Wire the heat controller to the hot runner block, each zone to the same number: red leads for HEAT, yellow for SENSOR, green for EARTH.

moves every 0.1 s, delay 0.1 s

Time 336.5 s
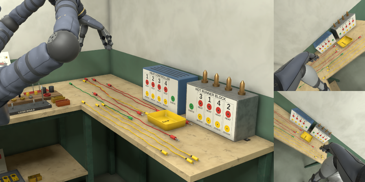C516 R459556599500600500588500548096t515488623i521606624m504606625r487607622l472604602e447539513 L423552697500600500412500452096t515512623i521394624m504394625r487393622l472396602e339545714

hold
R500497500 L500497500
R500492500e500492500 L500492500e500492500
R500484500e500483500 L500484500e500483500
R499477500e500478500 L499477499e500478500
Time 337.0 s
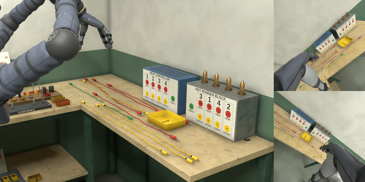C516 R459553599500600500588500548096t515488623i521606624m504606625r487607622l472604602e447538514 L423549697500600500412500452096t515512623i521394624m504394625r487393622l472396602e339544714

R499473499e499477501 L499472499e502476499
R499475500e500478501 L500475500e501477499
R500478500e500479500 L500479500e500479500
R501480500e500479500 L500480500e500480500
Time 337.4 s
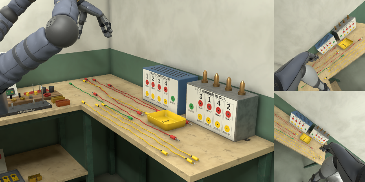C516 R458542599500600500588500548096t515488623i521606624m504606625r487607622l472604602e447528514 L423538697500600500412500452096t515512623i521394624m504394625r487393622l472396602e340534714

R500480500e500479500 L500479500e500479500
R500480500e500479500 L500480500e500479500
R500482499e500481499 L500482500e499481501
R500488499e501484498 L500488500e498485502
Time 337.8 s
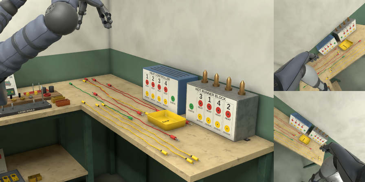C516 R459532599500600500588500548096t515488623i521606624m504606625r487607622l472604602e447517514 L423529697500600500412500452096t515512623i521394624m504394625r487393622l472396602e340523714

R500495500
L500500500
hold
hold
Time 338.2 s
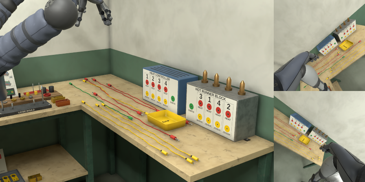C516 R459532599500600500588500548096t515488623i521606624m504606625r487607622l472604602e447515513 L423528697500600500412500452096t515512623i521394624m504394625r487393622l472396602e339521714

hold
B501500500
B507500500
B518500500
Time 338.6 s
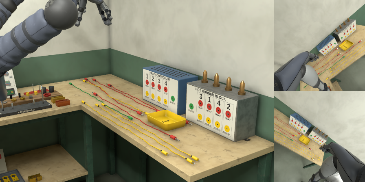C516 R459531599500600500588500548096t515488623i521606624m504606625r487607622l472604602e447515513 L423527697500600500412500452096t515512623i521394624m504394625r487393622l472396602e339521714

B530500500
B540500501
B549500501
B556500501
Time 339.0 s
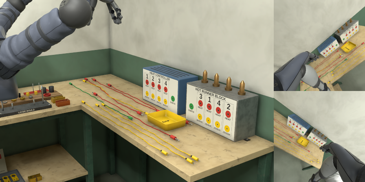C516 R471531606500600500588500548096t515488623i521606624m504606625r487607622l472604602e458515519 L435527703500600500412500452096t515512623i521394624m504394625r487393622l472396602e349521720

B561500501
B564500501
B566500501
B566500501
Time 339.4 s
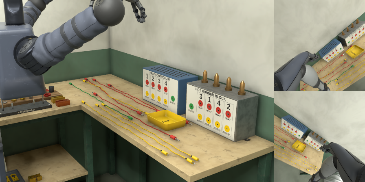C516 R498531621500600500588500548096t515488623i521606624m504606625r487607622l472604602e487515535 L462527718500600500412500452096t515512623i521394624m504394625r487393622l472396602e378521736

B563500501
B558500501
B552500501
B543500501
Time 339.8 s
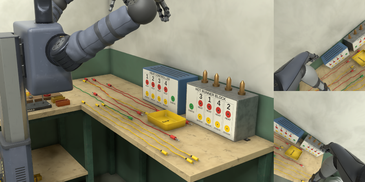C516 R521532634500600500587500549096t515488623i521606624m504606625r487607622l472604602e509515548 L485528732500600500413500451096t515512623i521394624m504394625r487393622l472396602e400521748

B533500500
B523500500
B512500500
hold
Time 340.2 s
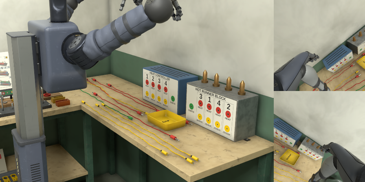C516 R530532640500600500587500549096t515488623i521606624m504606625r487607622l472604602e518515553 L494528737500600500413499451096t515512623i521394624m504394625r487393622l472396602e409521753

hold
hold
hold
hold
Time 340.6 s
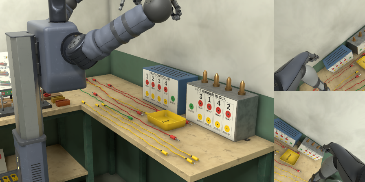C516 R529531639500600500587500549096t515488623i521606624m504606625r487607622l472604602e519515553 L492527736500600500413500451096t515512623i521394624m504394625r487393622l472396602e409521753

hold
hold
hold
hold
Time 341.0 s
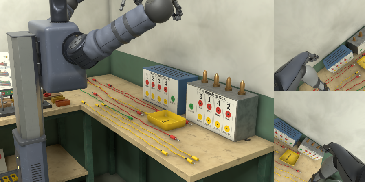C516 R530531639500600500587500549096t515488623i521606624m504606625r487607622l472604602e519515553 L493528736500600500413500451096t515512623i521394624m504394625r487393622l472396602e409521753

hold
Lm500502500
Li498500500m500519499r500511501l500502501
Li496500500m500544485r500542494l502524507
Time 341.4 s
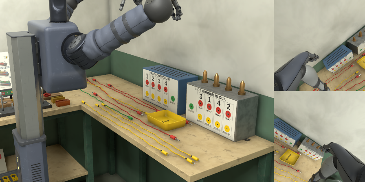C516 R529531639500600500587500549096t515488623i521606624m504606625r487607622l472604602e519515553 L493528736500600500413500451096t515512623i521394624m504396625r487394622l472396602e409521753

Li495500500m501555462r502563467l506554496
Lm502540457r503550448l507561468
Li498500500m502517470l505538455
Lm501504488l501511465
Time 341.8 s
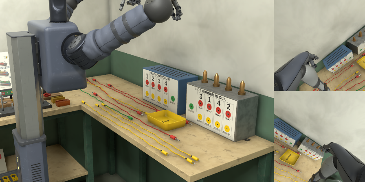C516 R529531639500600500587500549096t515488623i521606624m504606625r487607622l472604602e519515553 L493527736500600500413500451072t515512623i516396624m505455585r490460580l478459586e409521753

Lm500501494l500500486
Lm500500495r500499495l501500495
Rm500498500 Ll501499497
Ri498500500m500481499r500489501l500498501 Lr500500498l501500499
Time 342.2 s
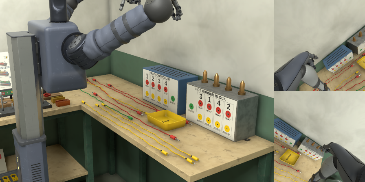C516 R529531639500600500587500549096t515488623i521606624m504606625r487607622l472604602e519515553 L493528736500600500413500451072t515512623i515394624m506456575r490460567l479462561e409521753

Ri496500500m500456485r500458494l502476507 Lr500500499l500499499
Ri495500500m502445462r502437467l506446496
Rm502460457r503450448l507439468
Ri498500500m502483470l505462455
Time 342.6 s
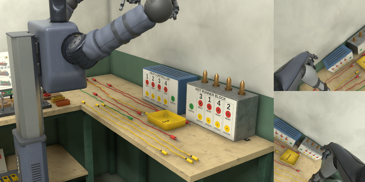C516 R529531639500600500587500549076t515488623i517605624m505552599r488549602l476562605e519515553 L493528736500600500413500451072t515512623i515394624m506456574r490460566l479461560e409521753

Rm501496487l501489465
Rm500499494l500500486
Rm500500495r500501495l501500495
Rl501501497
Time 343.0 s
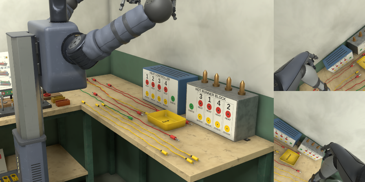C516 R529531639500600500587500549072t515488623i515605624m506543577r490539570l478538563e519515553 L493527736500600500413500451072t515512623i515394624m506456574r490460566l479461560e409521753

R498503503501500502500r500500498l501500499
R495507507502500505500r500500499l500501499
R492511511502499508500
R489515515503499511500
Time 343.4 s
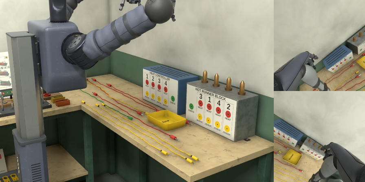C516 R528533641495600502587503549072t515488623i515606624m506544574r490540567l479538560e519516554 L493527736500600500413500451072t515512623i515394624m506456574r490460566l479461560e409521753

R485519518505499514500
R480523521506500517500
R475524524506501521500
R470525526506502526500e510512513
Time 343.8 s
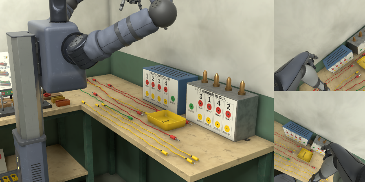C516 R519542650473596508584519550072t515488623i515606624m506544574r490540566l479539560e523519557 L493527736500600500413500451072t515512623i515394624m506456574r490460566l479461560e409521753

R465525527505503530500
R461523527504505534500
R458520527503507537500
R456516527501510541500
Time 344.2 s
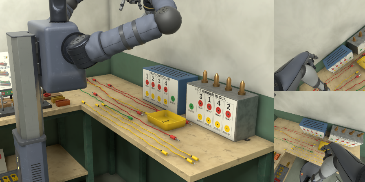C516 R502551662434573516570553548072t515488623i515606624m506544574r490540566l479539560e527526564 L493527736500600500413500451072t515512623i515394624m506456574r490460566l479461560e409521753

R455511526498512546500
R457506525495513549500
R461500525490515552500
R467496526485516555500
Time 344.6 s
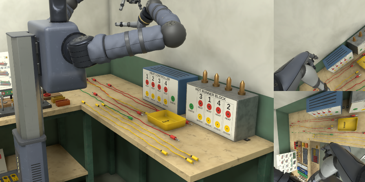C516 R482553673406517529527590534072t515488623i515606624m506544574r490540566l479539560e533539571 L493528736500600500413500451072t515512623i515394624m506456574r490460566l479461560e409521753

R475494527481516558500
R484495528476516561500
R493498532471516563500
R503503539468517562500
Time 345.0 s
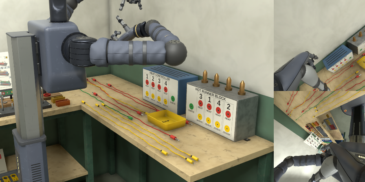C516 R473549686431456557449586505072t515488623i515606624m506544574r490540566l479539560e535557579 L493528736500600500413500451072t515512623i515394624m506456574r490460566l479461560e409521753

R510508544470518553500
R513513545475519541500
R515517543479520532500
R516520540481521527500
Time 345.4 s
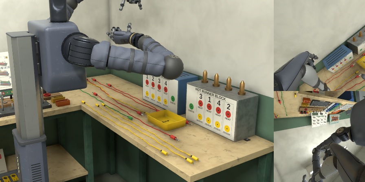C516 R479552706486455588405531501072t515488623i515606624m506544574r490540566l479539560e533572587 L493528736500600500413500451072t515512623i515394624m506456574r490460566l479461560e409521753

R516522536481521525500
R516526532482521524500
R515530527482521523500e493511521
R514532521482521523500e493508521
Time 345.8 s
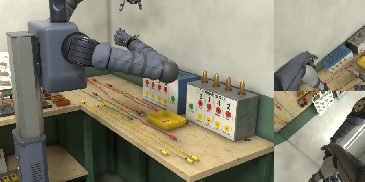C516 R488566723530489595405495530072t515488623i515606624m506544574r490540566l479539560e530580598 L493527736500600500413500451072t515512623i515394624m506456574r490460566l479461560e409521753

R512533516483521522500e493507520
R510535511484521521500e492507520
R508535506485521520500e492507519
R506535501485521519500e491508519
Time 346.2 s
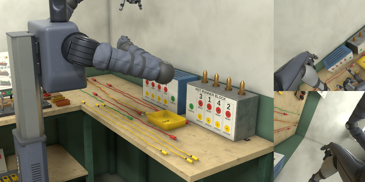C516 R493580728553520582420479557072t515488623i515606624m506544574r490540566l479539560e527582605 L493527736500600500413500451072t515512623i515394624m506456574r490460566l479461560e409521753

R504534497486521517500e491507518
R501533493487520515500e490506518
R499531490488520514500e490506517
R498528488488519513500e490506516
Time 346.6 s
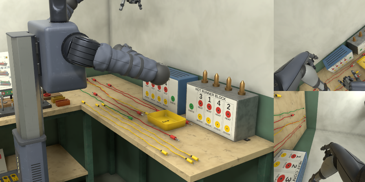C516 R495596725566550557447477582072t515488623i515606624m506544574r490540566l479539560e523586612 L493527736500600500413500451072t515512623i515394624m506456574r490460566l479461560e409521753

R498525486489518511500e490505515
R497522484490518509500e491504514
R496520483491517508500e491504513
R495517484492516507500e491504512
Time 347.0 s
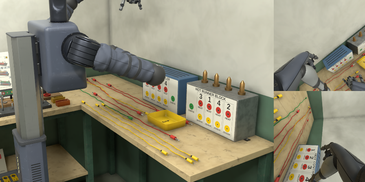C516 R494607718568568529475484596072t515488623i515606624m506544574r490540566l479539560e519588618 L493528736500600500413500451072t515512623i515394624m506456574r490460566l479461560e409521753

R495514484493514505500e492503511
R494512485494513504500e492503510
R495509486494511503500e493502509
R495507487495510503500e494502507
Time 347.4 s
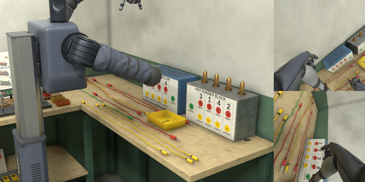C516 R492614710566575508496493600072t515488623i515606624m506544574r490540566l479539560e515590623 L493527736500600500413500451072t515512623i515394624m506456574r490460566l479461560e409521753

R496506488496508502500e495502506
R497504491497506501500e496501505
R498503493497505501500
R498502495498504501500
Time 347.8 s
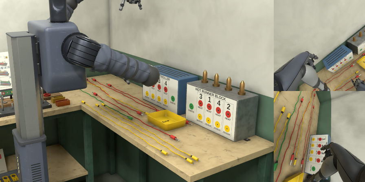C516 R490616705564576496507499600072t515488623i515606624m506544574r490540566l479539560e513590625 L493528736500600500413500451072t515512623i515394624m506456574r490460566l479461560e409521753

hold
hold
hold
R502506501501502500500t500505501i500495501
R504513503502505501500t500512501i500489501
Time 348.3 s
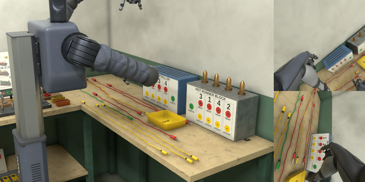C516 R490616704564577494510500600072t515488623i515606624m506544574r490540566l479539560e513591626 L493528736500600500413500451072t515512623i515394624m506456574r490460566l479461560e409521753

R507522506503509503500t500512501i500488501
R510530508504512505500t500511499i500486494
R513539510505515506500t500510493i500486487
R515545512506517506500t500513485i500487484e484519501
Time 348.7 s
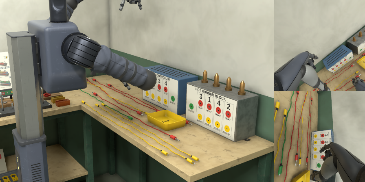C516 R493628707558581488525496597047t515503624i515587622m506544574r490540566l479539560e508599625 L493527736500600500413500451072t515512623i515394624m506456574r490460566l479461560e409521753

R515546512505518506500t501511484i501490488e482517504
R514544512503517505500t501511489i501491495e480515507
R512539510500515504500t501511495i501491499e479512511
R510531508498512503500t501509498i501489500e481507513
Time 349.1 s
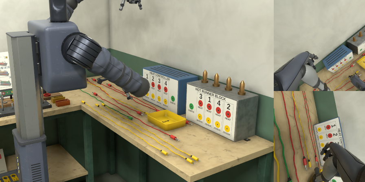C516 R499645711548585480547494588027t516516608i516574608m506544574r490540566l479539560e502604627 L493528736500600500413500451072t515512623i515394624m506456574r490460566l479461560e409521753

R507521506497508502500t501509499i501495500e485502512
R504513504497505501500t501507500i501496500
Ri500498500
R500501500t499497499i500496498l500500499
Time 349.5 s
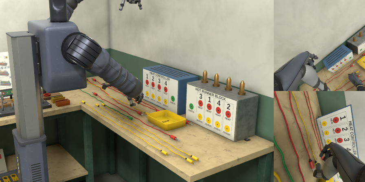C516 R501656714541586469559500580010t518529606i518565608m506544574r490540566l479539560e494605633 L493527736500600500413500451072t515512623i515394624m506456574r490460566l479461560e409521753

R500500499500500500500t500507496i502486494m500500498r500500497l500500498
Rt500501500i500499500m500500501r500500499l500501500
R500500500t501508498i501494498m500500499r500500499l500500499
Rt500498501i499505502m500500501r500500501l500500501e504494503
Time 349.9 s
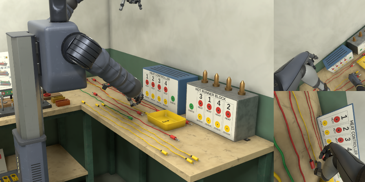C516 R502656713541586469559500580002t517533604i519556605m506543573r490540565l479539559e494606632 L493528736500600500413500451072t515512623i515394624m506456574r490460566l479461560e409521753

R500499500t500498501i499505502r500500501e508488505
R501499500e508487505
R500503500e502495503
R500508500500501500500e496504501
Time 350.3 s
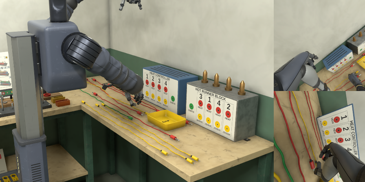C516 R502656714542586469559500580006t518532606i518562607m506543574r490540566l479539560e497602634 L493527736500600500413500451072t515512623i515394624m506456574r490460566l479461560e409521753

R499512500
R499516500
R499517501
R500515501
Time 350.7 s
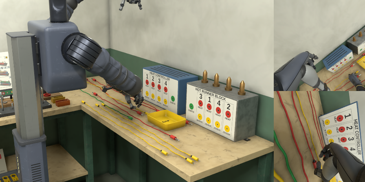C516 R501661714541586469560500580007t518531606i518563608m506543574r490540566l479539560e495604634 L493528736500600500413500451072t515512623i515394624m506456574r490460566l479461560e409521753

R500511500500501500500
R500506499
R500502499
hold
